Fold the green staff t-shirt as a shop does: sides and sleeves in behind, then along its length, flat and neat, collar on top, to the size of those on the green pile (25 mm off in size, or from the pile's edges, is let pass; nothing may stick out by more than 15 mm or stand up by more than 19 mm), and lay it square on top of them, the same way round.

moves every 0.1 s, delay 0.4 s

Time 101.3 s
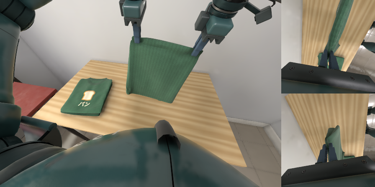C550 R553545339498596527478526406007e610517280 L500539350503597526480526405007e428507318 E512550

R499500500501500507500 L503486499501501503500e509486494
R499499500502501507500 L503486500501500503500e509487494
R499500500502501506500 L503487499501500502500e509488494
R500500500501500506500 L503488499501500502500e508488493
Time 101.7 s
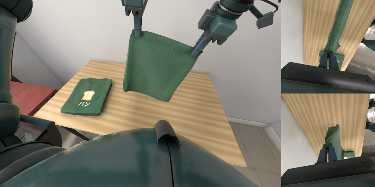C550 R552544339487595529476525406007e613519278 L501533350498596526479525406007e432502316 E512550

R499500500501500506500 L503489499500501502500e509488494
R500500500501500505500 L503490500500501502500e508490494
R500500500501500504500 L503492500501500502500e507491494
R500499500501500504500 L502493499e506491494
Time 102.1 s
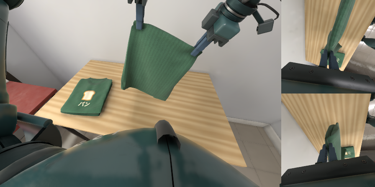C550 R552544340478592532473525407007e616522276 L502527350494596528478526406007e435496313 E512550

L501494500e504492495
R500500500500500501500 L501496500
hold
hold
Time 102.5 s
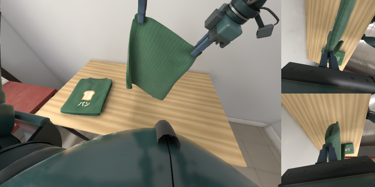C550 R552544340471590533471524407007e618524274 L504523350491595528476526406007e439492311 E512550

hold
hold
hold
hold
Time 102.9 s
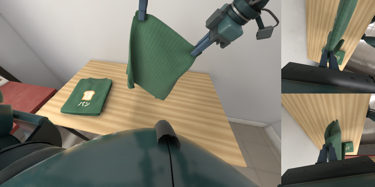C550 R552544340468589533471524407007e619525273 L504521350491595528476526406007e440490309 E512550

hold
hold
hold
hold
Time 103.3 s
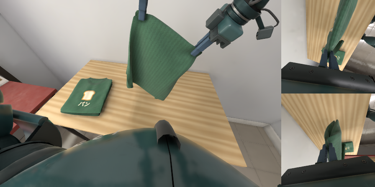C550 R552544340468589533471524407007e619525273 L504521350491595528476526406007e440490309 E512550

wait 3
R500500500500501499500 L499502500
R500500500499501498500 L498505500
R500500500499500497500 L497507501500500499500
R501500500499500495500 L497508501500500498500
R501500499499500494500 L497509500499500498500
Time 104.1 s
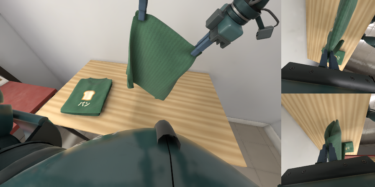C550 R552544340468589533471524407007e619525274 L504521350491595528476526406007e440490309 E512550

R500500500499500494500 L497510500499500498500
R501500500499500494500 L497512501500500497500
R501500500499500493500 L497514501500500497500
R501500499498500493500 L496514500499501497500
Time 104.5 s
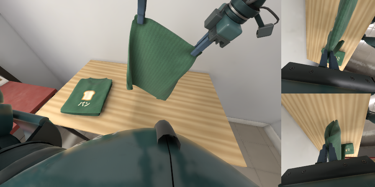C550 R552544340473591532472524407007e617523275 L503524350492596528477526406007e438491310 E512550

R501500500498501493500 L497514501499501497500
R501500500499500492500 L498515501500500497500
R501500500499500492500 L498515500500500497500e491505501
R500500499498500493500 L498514500499500497500
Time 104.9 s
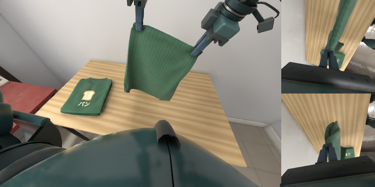C550 R552544339482594530474525407007e614521277 L502530350496596527478526406007e433494311 E512550

R501500500498500493500 L498513500
R501500500499500493500 L499513500500500498500
R501500500499500494500 L500512500500500497500
R500500499499500495500 L500510500
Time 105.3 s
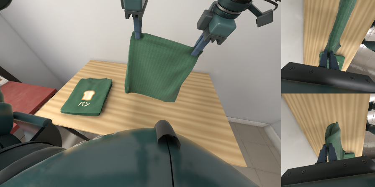C550 R553544339493596528477526406007e611518280 L501536350501596527479526406007e429498313 E512550

R500499500499500495500e494492502 L500509500499500498500
R501500500499500496500 L501508500
R500500500499500497500 L500505500500500499500
L500503500
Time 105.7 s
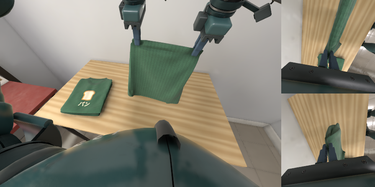C550 R553544339503597526480526406007e607515282 L500542350505596526480526406007e425501313 E512550

hold
hold
hold
hold
